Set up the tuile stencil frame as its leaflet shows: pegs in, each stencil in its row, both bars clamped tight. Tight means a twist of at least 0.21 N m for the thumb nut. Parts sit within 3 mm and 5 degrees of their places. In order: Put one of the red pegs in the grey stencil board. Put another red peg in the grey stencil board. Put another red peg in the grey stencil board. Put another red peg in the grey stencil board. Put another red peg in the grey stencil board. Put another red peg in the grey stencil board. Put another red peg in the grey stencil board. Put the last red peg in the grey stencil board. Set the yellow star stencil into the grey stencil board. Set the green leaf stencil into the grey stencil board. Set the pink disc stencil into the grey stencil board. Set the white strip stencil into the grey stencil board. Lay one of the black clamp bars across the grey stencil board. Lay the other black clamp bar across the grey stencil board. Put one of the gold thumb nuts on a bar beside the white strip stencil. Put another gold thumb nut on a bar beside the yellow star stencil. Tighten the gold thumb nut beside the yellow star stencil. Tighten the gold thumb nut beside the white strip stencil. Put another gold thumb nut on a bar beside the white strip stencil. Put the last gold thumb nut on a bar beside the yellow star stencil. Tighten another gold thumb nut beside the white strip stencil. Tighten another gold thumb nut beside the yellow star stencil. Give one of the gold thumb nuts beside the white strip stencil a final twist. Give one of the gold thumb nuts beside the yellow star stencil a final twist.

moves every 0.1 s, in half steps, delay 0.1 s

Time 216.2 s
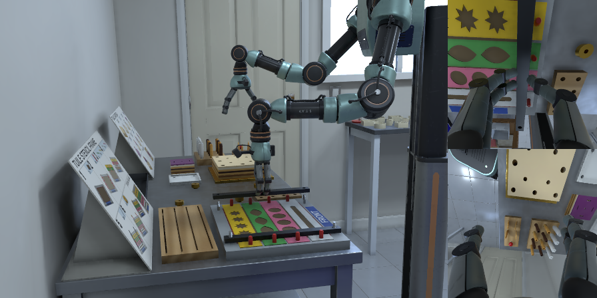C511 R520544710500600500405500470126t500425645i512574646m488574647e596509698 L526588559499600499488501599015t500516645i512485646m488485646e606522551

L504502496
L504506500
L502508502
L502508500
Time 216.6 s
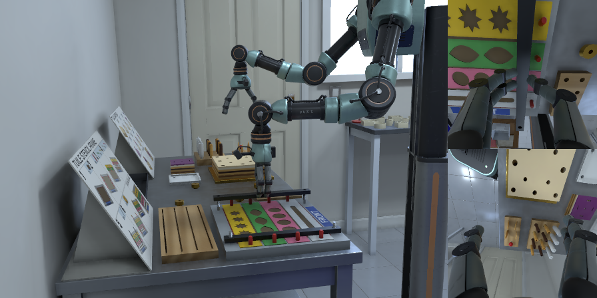C511 R520544710500600500405500470126t500425645i512574646m488574647e596509698 L526589558499600499488501599015t500516645i512485646m488485646e606522550

L502508500
L504508502
L504508502
L502508502
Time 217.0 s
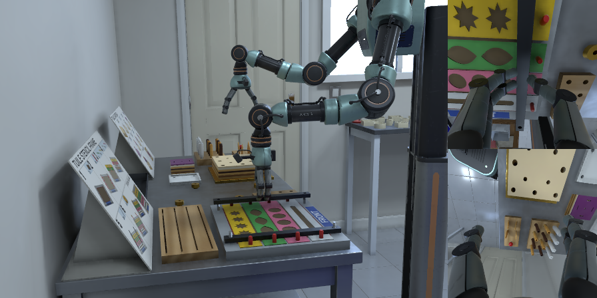C511 R520544710500600500405500470126t500425645i512574646m488574647e596509698 L526591557499600499488501599015t500516645i512485646m488485646e606522551

L502508502
L502508502
L504508500
L504508500
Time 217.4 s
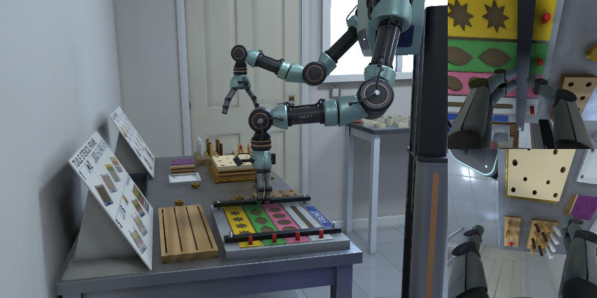C511 R520544710500600500405500470126t500425645i512574646m488574647e596509698 L526594558499600499488501599015t500516645i512485646m488485646e605523552

L502508500
L502508502
hold
L502496502
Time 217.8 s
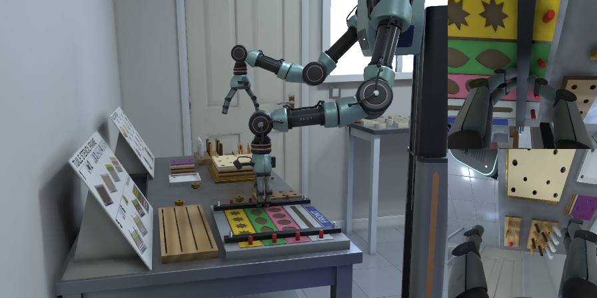C511 R520544710500600500405500470126t500425645i512574646m488574647e596509698 L526596557499600499488501599014t500516645i512485646m488485646e605523552

Lt500481491i500515494m500515494
hold
hold
L504496500
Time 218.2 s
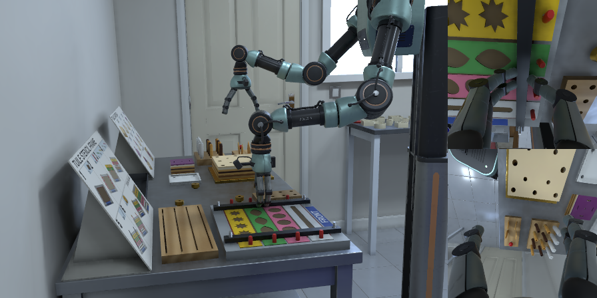C511 R520544710500600500405500470126t500425645i512574646m488574647e596509698 L526596558499600499488501599014t500516645i512485646m488485646e605523553

hold
Lt500482492i500514494
L502498500t500491497i500507498m500507498
Lt500501500i500500501m500499500
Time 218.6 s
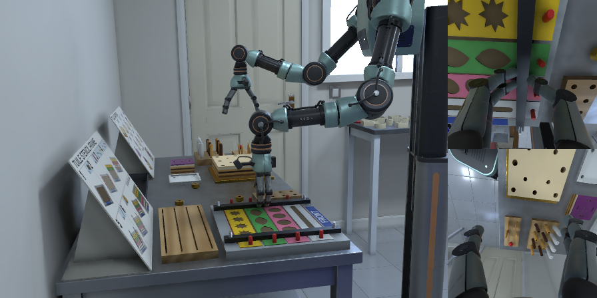C511 R520544710500600500405500470126t500425645i512574646m488574647e596509698 L526596557499600499488501599014t500516645i512485646m488485646e605523552

Lt500502500i500498500m500498500
Lt500502500i500497500m500497500
Lt500503500i500496500m500497500
Lt500509500i500491500m500491500
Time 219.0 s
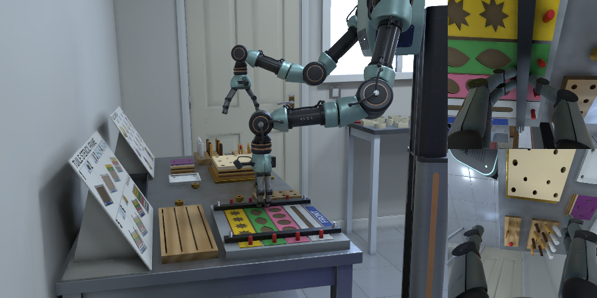C511 R520544710500600500405500470126t500425645i512574646m488574647e596509698 L526596557499600499488501599019t500519645i512483646m488483646e605523552

hold
Lt500509500i500494500
Lt500504500m500497500
Lt500501500
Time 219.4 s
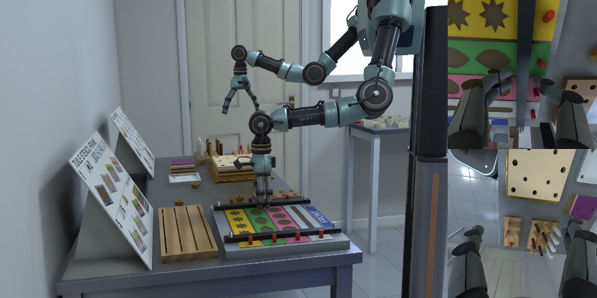C511 R520544710500600500405500470126t500425645i512574646m488574647e596509698 L526596557499600499488501599036t500528645i512475646m488475646e605523552

L504486502t500499500m500499500
L504470502
L500452504i500499500
L496436512
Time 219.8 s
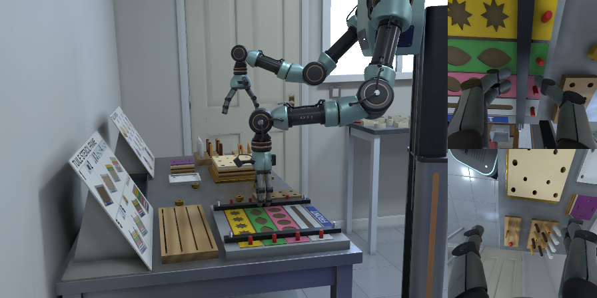C511 R520544710500600500405500470126t500425645i512574646m488574647e596509698 L526594558499600499488501599038t500529645i512474646m488473646e606523551

L489440528
L480458547
L470478571
L459490593
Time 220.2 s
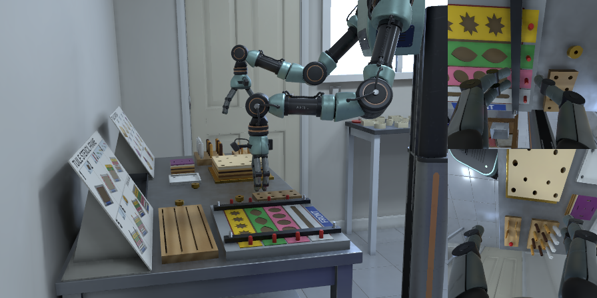C511 R520544710500600500405500470126t500425645i512574646m488574647e596509698 L524583563498600499488501599038t500528645i512473646m488473646e604523553

L454496605500502498500
L454496605
L465496583
L476498559
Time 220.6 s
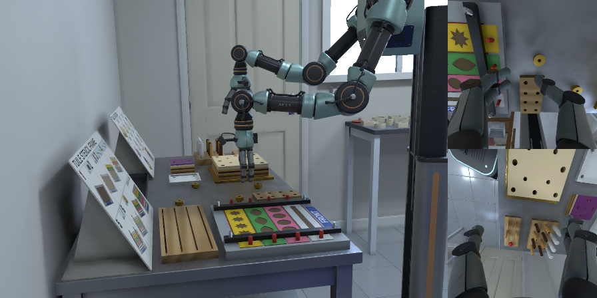C511 R520544710500600500405500470126t500425645i512574646m488574647e596509698 L514582583500600499489501599038t500528645i512473646m488473646e593523572

L489498532
hold
L502498500
hold
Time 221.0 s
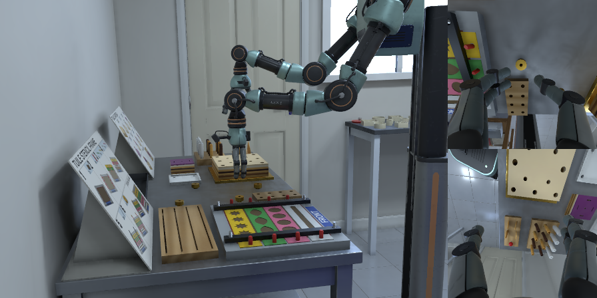C511 R520544710500600500405500470126t500425645i512574646m488574647e596509698 L510582591500600499489501599038t500528645i512473646m488473646e590522579

L502498500
L502510500
L504530498
L504556498
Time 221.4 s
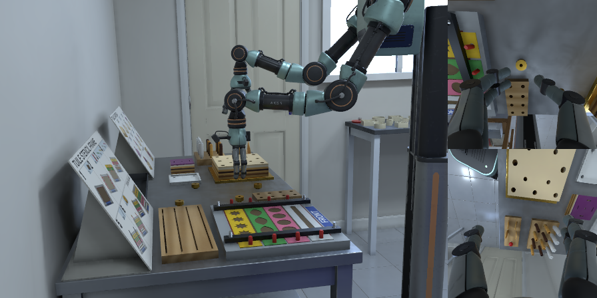C511 R520544710500600500405500470126t500425645i512574646m488574647e596509698 L510583591500600499489501599038t500528645i512473646m488473646e590522579

L502574498502500500500
L502576498
L502560498
L504536500
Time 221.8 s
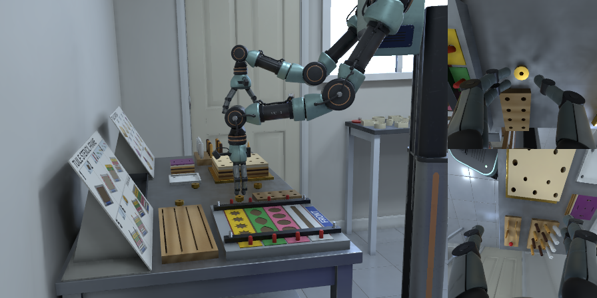C511 R520544710500600500405500470126t500425645i512574646m488574647e596509698 L510597591500600500489500599038t500528645i512473646m488473646e588521580

L502514500
L502500500
hold
hold
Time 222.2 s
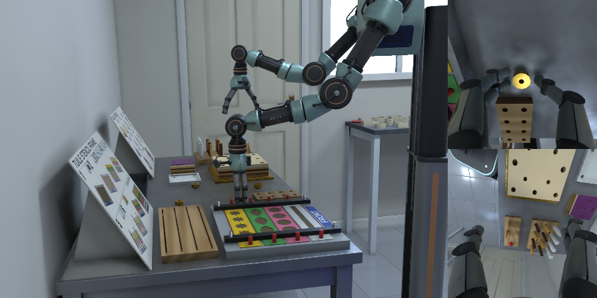C511 R520544710500600500405500470126t500425645i512574646m488574647e596509698 L510602591500600500489500599038t500528645i512473646m488473646e587520580

Lt500491500i500509500m500509500
Lt500498500i500501500m500501500
Lt500493498i500505499m500505499
Lt500495500i500505500m500505500
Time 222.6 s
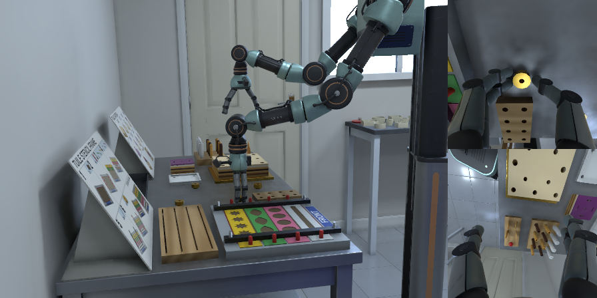C511 R520544710500600500405500470126t500425645i512574646m488574647e596509698 L510602591500600500489500599029t500524645i512477646m488477646e587520580

Lt500496500i500504500m500504500
Lt500500501i500504501m500504501
Lt500499500i500501500m500501500
Lt500493497i500505498m500506498
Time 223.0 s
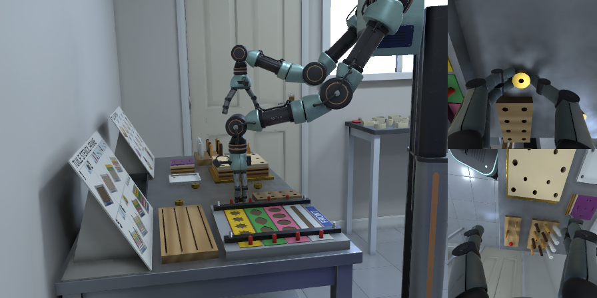C511 R520544710500600500405500470126t500425645i512574646m488574647e596509698 L510602590500600500489500599024t500521645i512480647m488480647e587520580

Lt500487495i500508496m500510496
Lt500485494i500510496m500511496
Lt500486495
hold
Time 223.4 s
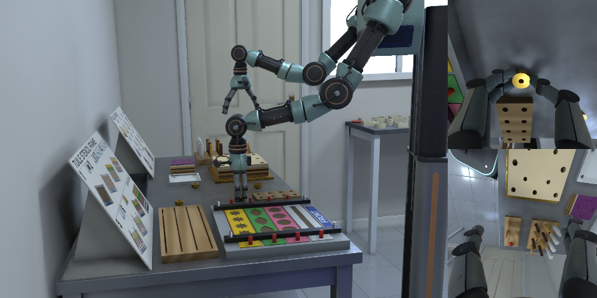C511 R520544710500600500405500470126t500425645i512574646m488574647e596509698 L510602590500600500489500599021t500519644i512482646m488481646e587520580

Lm500511496
Lt500491498i500506499m500507498
Rt500501500i500499500m500499500
R508506502t500510500i500490500m500491500 L502486502t500491497
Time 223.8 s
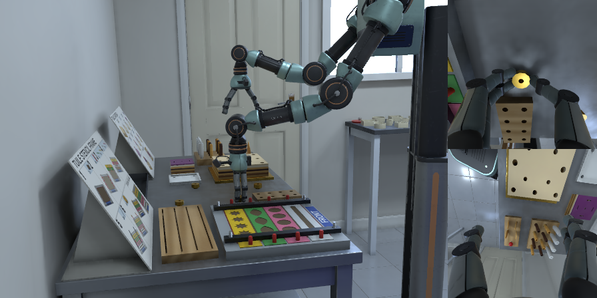C511 R520544710500600500405500470126t500425645i512574646m488574647e596509698 L510602591500600500489500599021t500519645i512482646m488481646e587520580

R514520504t500512500i500488500m500488500 L502472500
R526542511t500511500i500489500m500489500 L502446500
R536564515500502500500t500508500i500489500m500490500 L504418500
R547586520t500506500i500489500m500489500 L504400500t500490496i500508497m500509497
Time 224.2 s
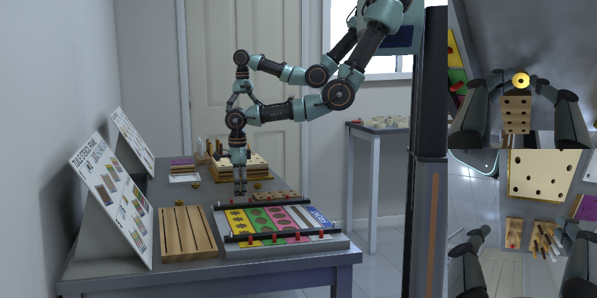C511 R523550712500600500405500470106t500438646i512561647m488561647e599511698 L510594591500600500489500599021t500519645i512481646m488480646e588521580

R549594522t500506500i500489500m500489500 L504398500t500488496i500509497m500510497
R549594522500502500500t500506500i500489500m500490500 L502414500t500487495i500510497m500512496
R547590522t500507500i500489500m500489500 L500436500
R540574515t500507500i500488500m500489500 L500464500
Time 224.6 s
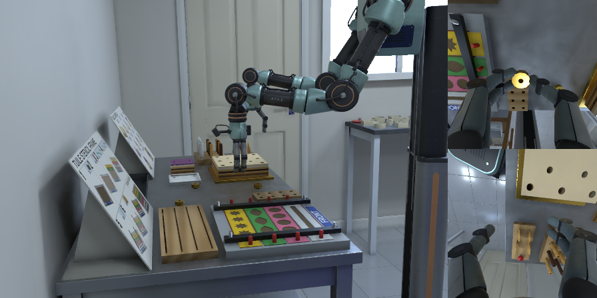C511 R533570716500600500404500471086t500445646i512548647m488549647e610519701 L511575591499600500489500599021t500519645i512482646m488481646e590522578

R528550511t500508500i500488500m500489500 L502486500
R516526505t500508500i500488500m500489500
R508508502t500509500i500488500m500488500
Rt500509500i500495500m500490500
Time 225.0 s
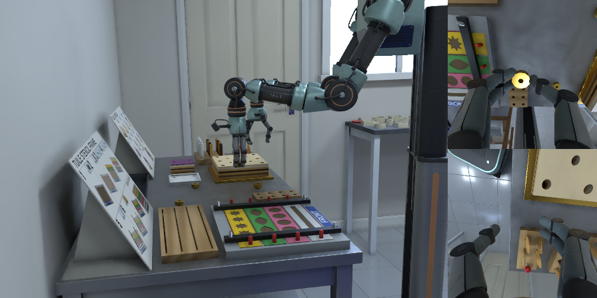C511 R538580718500600500404500471063t500455646i512534647m488536647e616523702 L511573591500600500489500599021t500519645i512482646m488481646e589522577

Rt500510500i500495500m500494500
Rt500512500m500496500
Rt500501499i500497499m500497499 B500500502
R502498500t500504499i500495499m500495499 B498500510
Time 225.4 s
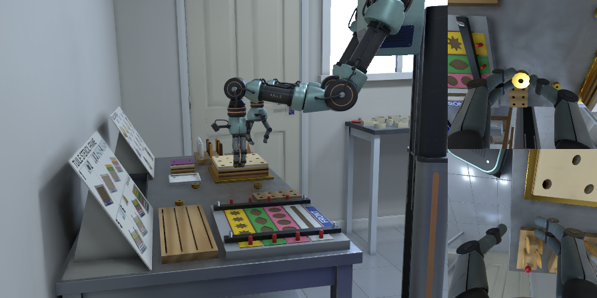C511 R538580718500600500404500471044t500467646i512528647m488528647e616523702 L511573591500600500489500599021t500519645i512482646m488481646e589522577

Ri500499500m500499500 B496500523
Rt500506500i500498500m500498500 B493500536
Rt500509499i500496499m500496499 B491500548
Rt500500501i500501500m500501500 B489500557
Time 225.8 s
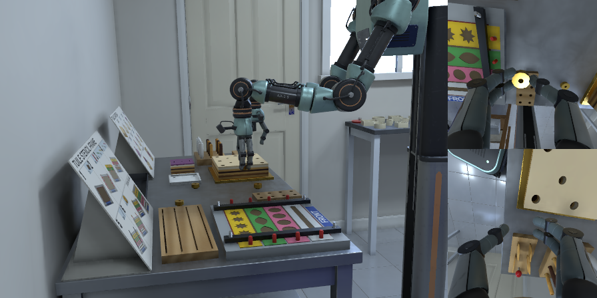C511 R534580709500600500407500464038t500470645i512525646m488525647e614523700 L516573580500600500482500598021t500519645i512482646m488481646e594522573

Rt500500501i500503500m500503500 B488500566
B487500572
Rt500501500 B486499577
B485499580
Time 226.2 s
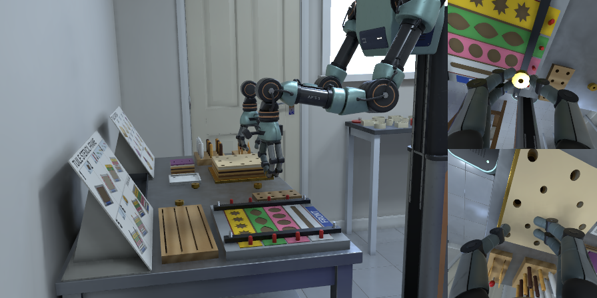C511 R527580682500600500416500446038t500471646i512527646m488527646e608523690 L535573552500600500463500593021t500519645i512482646m488481646e611522562

B486499578
B486500577
B487500572
B488500565
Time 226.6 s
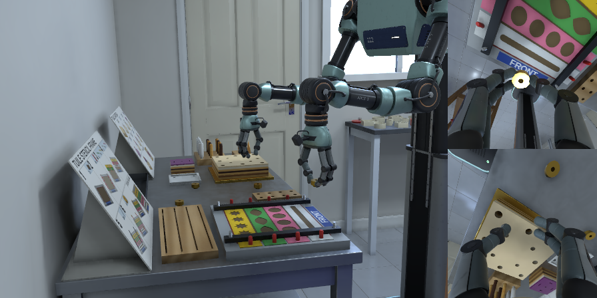C511 R526580651500600500430500429038t500472646i512527646m488527646e602523676 L563573526500600500443500582021t500519645i512482646m488481646e636522553

B490500558
B492500547
B494500537
B496500523
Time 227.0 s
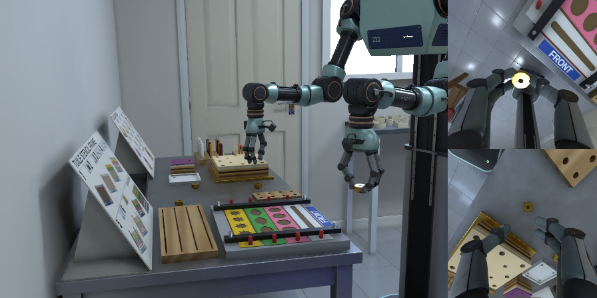C511 R529580629500600501442500419038t500472646i512527646m488527646e600523665 L586573511500600500430500572021t500519645i512482646m488481646e654522549

B498500511
hold
hold
R500512504
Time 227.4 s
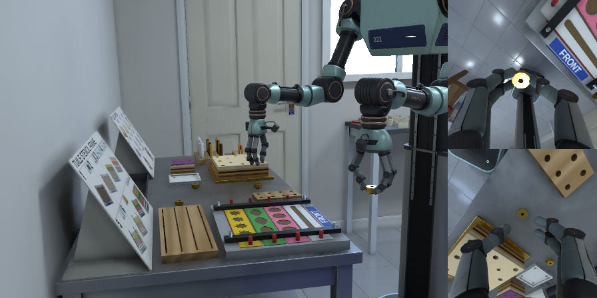C511 R530580625500600500444500417038t500472646i512527646m488527646e600523662 L590573509500600500428500570021t500519645i512482646m488481646e659521549

R500530504
R502550506
R500564506
R500572504
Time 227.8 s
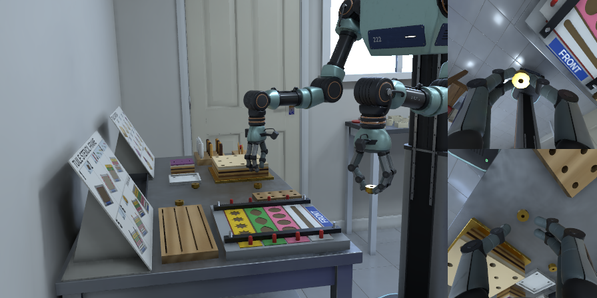C511 R530588626500600500444501417038t500472646i512527646m488527646e600523663 L590573509500600500428500570021t500519645i512482646m488481646e659522549

R500572502
R502558502
R502540502
R502518502
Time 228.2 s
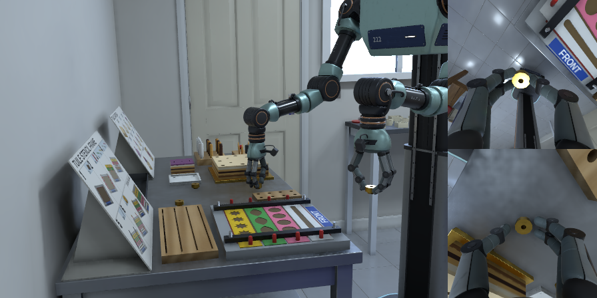C511 R529602626501600500444501417038t500472646i512527646m488527646e597521662 L590573509500600500428500570021t500519645i512482646m488481646e659522549

hold
R504502502
hold
Rt500504500i500497500m500496500
R502496502t500505500i500489500m500489500
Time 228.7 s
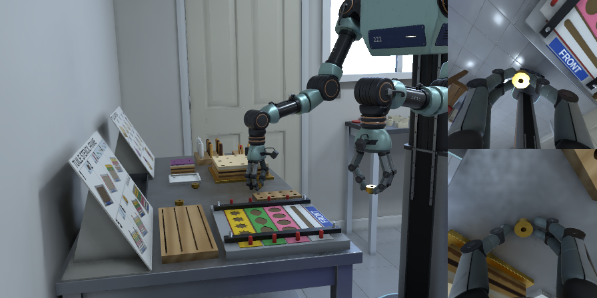C511 R529603626500600500444500417038t500472646i512527646m488527646e596521662 L590573509500600500428500570021t500519645i512482646m488481646e659522549

R502492502
Rt500505500i500496500m500495500
Rt500505500i500502500m500497500
Rt500503499i500498500
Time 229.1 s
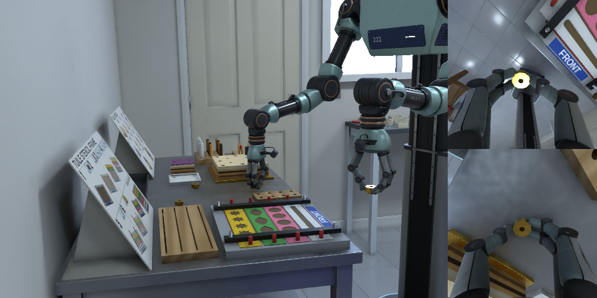C511 R529602626500600500444500417024t500477646i512519646m488518646e597521662 L590573509500600500428500570021t500519645i512482646m488481646e659522549

Rt500507497i500493498m500493498
Rt500512495i500488497m500488496
Rt500514494i500488496m500488495
Rt500510497i500492498m500491497
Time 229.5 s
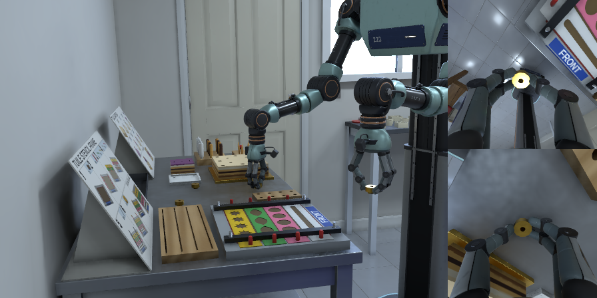C511 R529602626500600500444500417021t500479645i512518646m488517646e597521662 L590573509500600500428500570021t500519645i512482646m488481646e659522549

R502496500
Rt500509497
hold
hold
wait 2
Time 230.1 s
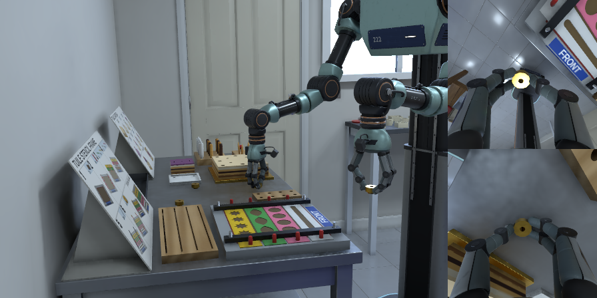C511 R529602626500600500444500417021t500479645i512518647m488517646e597521662 L590573509500600500428500570021t500519645i512482646m488481646e659522549

R502498500
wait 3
R502476502 L494488512500490500500
R502452502 L483474523500476500500
R502422502500498500500 L467456541500456500500
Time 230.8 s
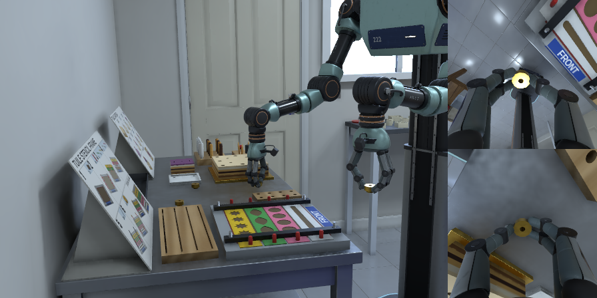C511 R529599626500600500444500417021t500479645i512518647m488517646e597521662 L589572511500600500425500566021t500519645i512482646m488481646e658522550

R500400498500492500500t500511496i500492497 L454440556500440500500
R494404490500470500500t500512496i500491497m500490497 L446430568500430500500
R487420480500446500500t500514495i500489496m500489496 L444426570500426500500
R479436469500424500500 L444428568500426500500
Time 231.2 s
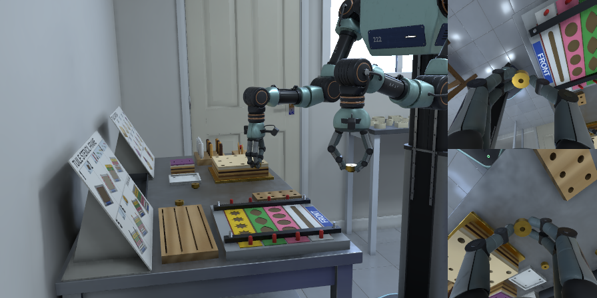C511 R528581624500600500457500410021t500479645i512518646m488516646e599522662 L579559522499600500404499528021t500519645i512482646m488481646e650520557

R475444461500410500500 L448434562500432500500
R475450457500402498500 L460448549500446500500
R475450457500402500500 L477466533500464500500
R477452459500404500500 L491484516500484500500
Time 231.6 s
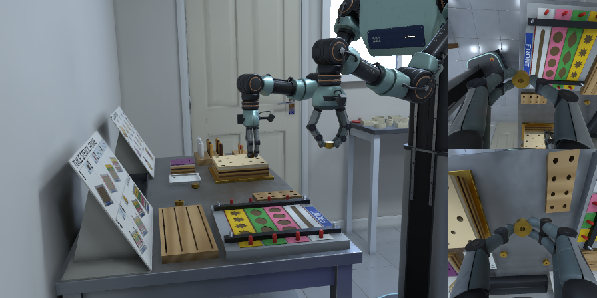C511 R523570616501600500520500402020t500479645i512517646m488516646e593517656 L569548534500600500401500485021t500519645i512482646m488481646e638514566

R477450457500402502500
R475448457500400502500
R475450459500402500500
R475452461500402500500
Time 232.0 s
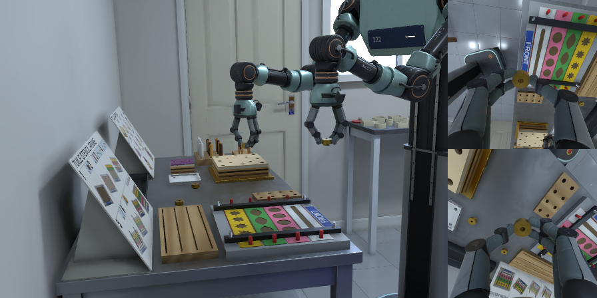C511 R517560607500600500579500438020t500479645i512517646m488516646e587510649 L568546535500600500402499480021t500519645i512482646m488481646e637513567

R475452461500402502500
R477452461500406502500
R479454463500412500500
R485464471498430500500 L504496500500498500500
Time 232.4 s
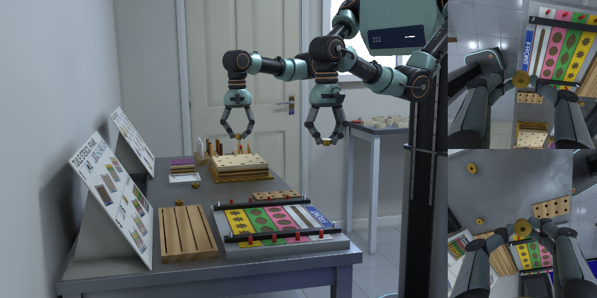C511 R511551599500600500600500503020t500479645i512517646m488516646e580499643 L568546535500600500402500480021t500519645i512482646m488481646e637513567

R491474482498452502500
R498486494500476502500
R502492500500492500500
hold
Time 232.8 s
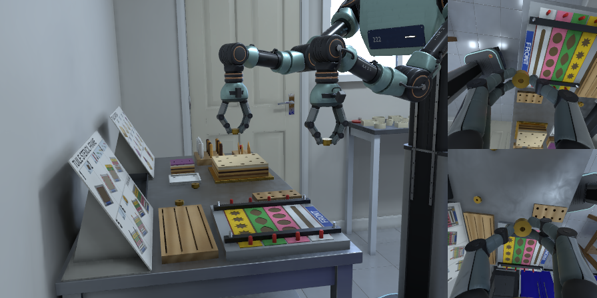C511 R509547595500600500594500533020t500479645i512517646m488516646e576492640 L568546535500600500402500480021t500519645i512482646m488481646e637513567

L502498502
L502498502
hold
R504498502
R506498504
hold
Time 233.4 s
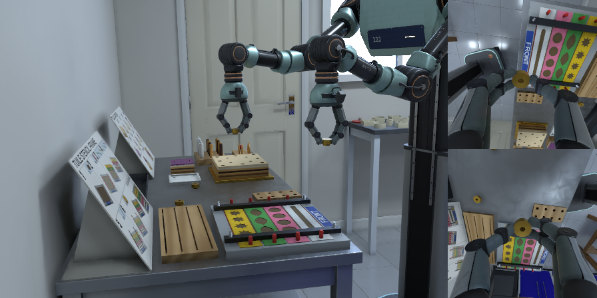C511 R509547595500600500594500533020t500479645i512517646m488516646e576492640 L568546535500600500402500480021t500519645i512482646m488481646e637513567

hold
hold
B503499504
B513497515
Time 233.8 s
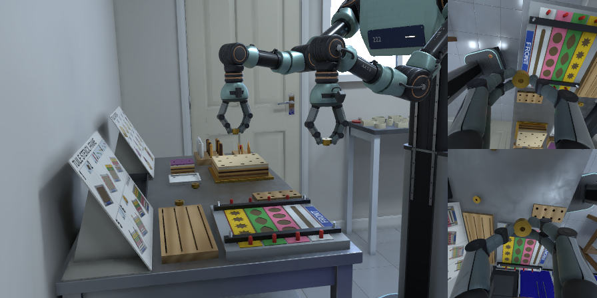C511 R509547595500600500594500533020t500479645i512517646m488516646e576492640 L568546535500600500402500480021t500519645i512482646m488481646e637513567

R502498500 B526493530
B538491542
B545489549
B547489551
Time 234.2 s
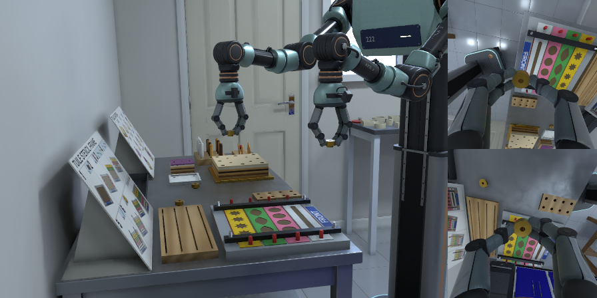C511 R503546577500600499591500542020t500479645i512517646m488516646e566491630 L567546523499600499404499470021t500519645i512482646m488481646e632513562

B542490547
B533492538
B520495524
hold
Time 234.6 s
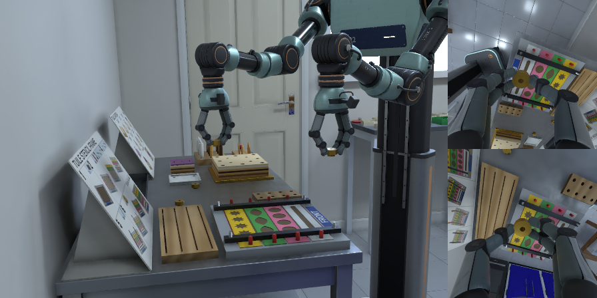C511 R494548550501600500585499553020t500479645i512517646m488516646e551493610 L564547504500600500409500459021t500519645i512482646m488481646e626513552

hold
hold
hold
hold
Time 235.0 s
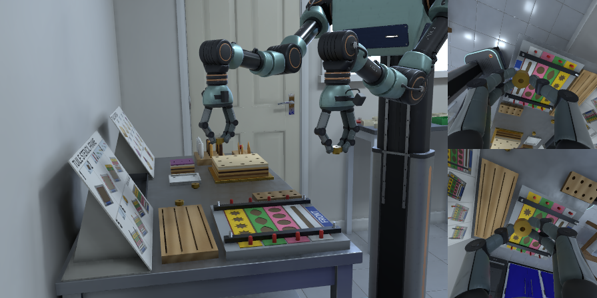C511 R496546551500600500585500553020t500479645i512517646m488516646e551493608 L567546505499600499409499458021t500519645i512482646m488481646e626514552

hold
hold
hold
hold
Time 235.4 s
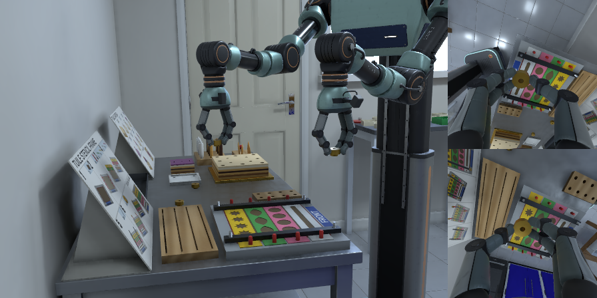C511 R494547549500600500585500553020t500479645i512517646m488516646e550492608 L565547504500600500409500458021t500519645i512482646m488481646e625513551

hold
hold
R500504502 L500504500
R500514502e496510498 L500516498e498514494
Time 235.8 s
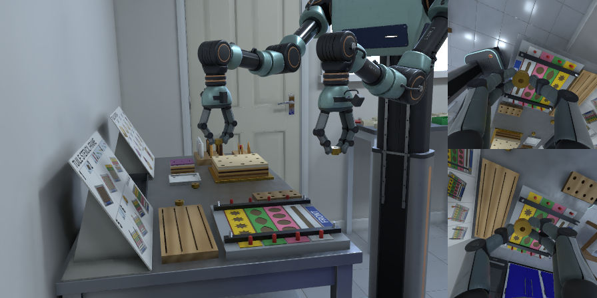C511 R495547550500600500585500553020t500479645i512517646m488516646e550492608 L566546505500600500409500458021t500519645i512482646m488481646e625513551

R502528502e496528498 L502530500e498530496
R504542502e496538498 L502540502e498542496
R504550502e496538498 L502548502e500544498
R504548502e496538498 L502550502e500542498
